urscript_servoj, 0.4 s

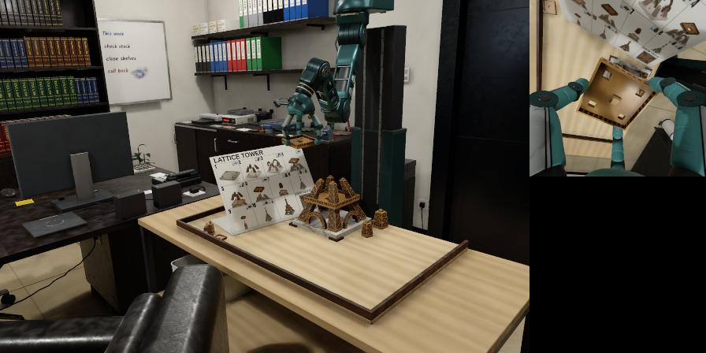R joints -22 28 108 -23 -104 -163, 503 119 344, -7 -10 -99, -99 16 5, 99, tips 0 -56 153, 51 30 152, -51 29 152. Torso joints 823. Base. Camera 1485 1119 594, -61 -75 -26, -77 64 -4
servoj([-0.3906, 0.4917, 1.8847, -0.4074, -1.8210, -2.8470])
rq_move(84)
set_thumb([0.000, -0.056, 0.153])
set_index([0.051, 0.030, 0.152])
set_middle([-0.051, 0.029, 0.152])
set_torso([0.823])
set_base([0.000, 0.000, 0.0000])

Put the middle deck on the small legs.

servoj([-0.3868, 0.4887, 1.8929, -0.4051, -1.8233, -2.8504])
rq_move(111)
set_thumb([0.000, -0.048, 0.152])
set_index([0.023, 0.025, 0.149])
set_middle([-0.023, 0.024, 0.149])
set_base([0.010, 0.000, 0.0405])
